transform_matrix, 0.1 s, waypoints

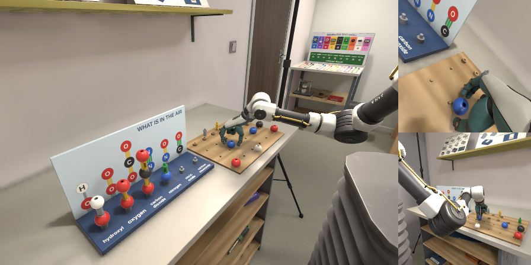R 474 -436 38, 0 0 -100, 100 -9 0, 48, tips 15 15 124, 24 78 125, 6 78 125, -10 40 66, -21 39 59. Base. Camera 338 391 520, 29 -84 -46, -95 -32 -2
matrix: 0.089 0.996 0.003 0.474 0.996 -0.089 0.004 -0.436 0.004 0.002 -1.000 0.038; gripper: 0.048; thumb: 0.015 0.015 0.124; index: 0.024 0.078 0.125; middle: 0.006 0.078 0.125; ring: -0.010 0.040 0.066; little: -0.021 0.039 0.059
base: 0.000 0.000 0.000

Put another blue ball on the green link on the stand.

matrix: 0.089 0.996 0.004 0.474 0.996 -0.089 0.003 -0.436 0.004 0.003 -1.000 0.035; middle: 0.006 0.079 0.125
